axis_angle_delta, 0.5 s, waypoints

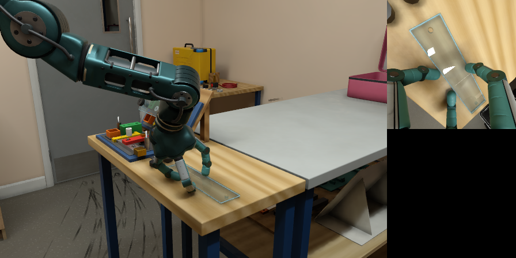R 548 -129 857, 39 1 -92, 49 -85 20, 52, tips 0 -31 137, 34 19 154, -28 16 137. Base. Camera 173 -719 1192, 52 80 -29, 84 -55 -1

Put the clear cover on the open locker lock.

position: -0.1 1.7 3.2; rotation: 0.04 -0.38 0.92 1.0; gripper: 3.7; thumb: 0.0 0.0 -0.1; index: -1.1 -0.6 -0.2; middle: 0.1 0.0 0.0
base: 0.0 0.0 0.0
